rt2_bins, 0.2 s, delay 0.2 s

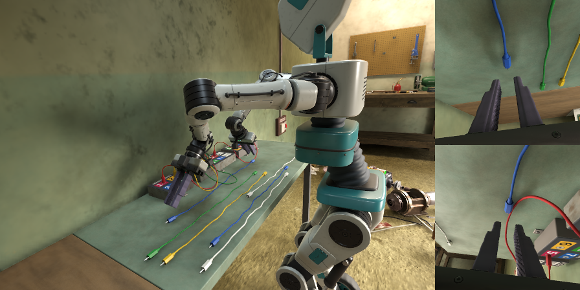R 437 -152 64, 1 -69 -73, 100 0 1, 22. L 436 455 64, 6 69 -72, -100 7 -1, 22. Base. Camera -111 942 450, 55 -79 -27, -83 -56 -7

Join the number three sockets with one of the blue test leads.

0 128 128 128 128 128 128 210 128 128 128 128 128 128 210 128 128 128
